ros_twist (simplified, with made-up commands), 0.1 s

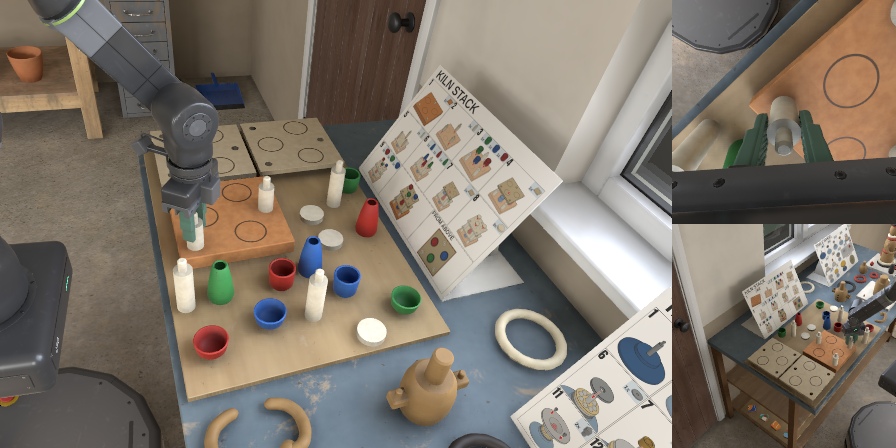R 391 81 86, 0 0 -100, 49 87 0, 29. Base. Camera 386 -615 724, 27 70 -66, 96 -25 13

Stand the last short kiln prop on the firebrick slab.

twist: {linear: {x: 0.000, y: 0.000, z: 0.000}, angular: {x: 0.00, y: 0.00, z: 0.00}}
gripper: {position: 0.043}
cmd_vel: {linear: {x: 0.000, y: 0.000}, angular: {z: 0.00}}
